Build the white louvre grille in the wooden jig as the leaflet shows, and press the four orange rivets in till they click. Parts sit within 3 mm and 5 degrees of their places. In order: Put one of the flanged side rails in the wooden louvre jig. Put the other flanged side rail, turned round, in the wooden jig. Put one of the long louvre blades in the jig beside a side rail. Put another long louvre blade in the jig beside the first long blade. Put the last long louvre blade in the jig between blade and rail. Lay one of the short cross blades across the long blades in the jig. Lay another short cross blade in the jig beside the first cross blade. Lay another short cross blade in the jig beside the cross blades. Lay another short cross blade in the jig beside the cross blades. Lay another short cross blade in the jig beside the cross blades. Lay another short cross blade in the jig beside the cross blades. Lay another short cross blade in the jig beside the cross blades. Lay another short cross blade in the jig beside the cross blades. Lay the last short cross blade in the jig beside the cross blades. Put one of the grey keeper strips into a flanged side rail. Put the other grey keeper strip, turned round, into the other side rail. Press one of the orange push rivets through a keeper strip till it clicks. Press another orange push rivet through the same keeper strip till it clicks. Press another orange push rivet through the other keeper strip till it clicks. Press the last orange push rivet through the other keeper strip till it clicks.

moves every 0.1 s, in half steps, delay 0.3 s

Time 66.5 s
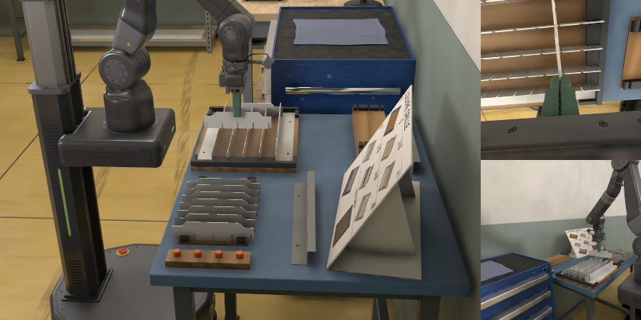C527 R499682677500600499492499400001e446554707

R526504628
R524514616
R519526600
R512534565
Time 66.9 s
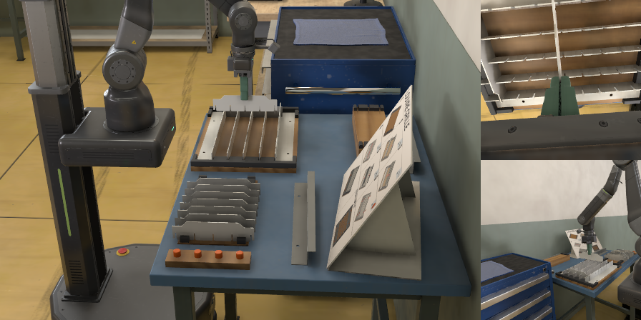C527 R503681705500600499492499400001e444553716

R507534529
R501522508
hold
R500500500500500498500
